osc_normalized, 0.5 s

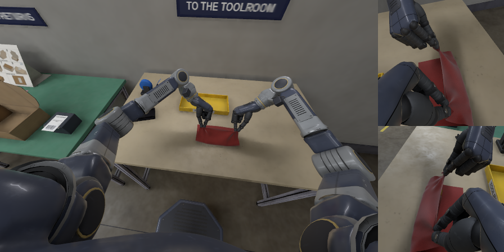R 487 -162 87, -46 6 -89, 18 98 -3, 0, tips 14 39 125, 17 52 126, 6 45 66, -10 41 59, -21 40 54. L 488 -4 86, -46 -6 -89, -18 98 3, 0, tips 14 -38 126, 17 -51 126, 6 -44 66, -10 -42 59, -22 -40 54. Base. Head 9 53. Camera 109 10 569, 60 9 -80, 15 -99 0

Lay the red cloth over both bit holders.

[0.173, -0.001, -0.161, 0.001, 0.144, -0.009, 1.00, 0.000, 0.000, 0.000, 0.000, 0.000, 0.000, 0.000, 0.000, 0.000, 0.000, 0.000, 0.000, 0.000, 0.000, 0.000, 0.171, 0.001, -0.155, -0.011, 0.151, -0.007, 1.00, 0.000, 0.000, 0.000, 0.000, 0.000, 0.000, 0.000, 0.000, 0.000, 0.000, 0.000, 0.000, 0.000, 0.000, 0.000, 0.000, 0.000, 0.000, 0.000, 0.000]
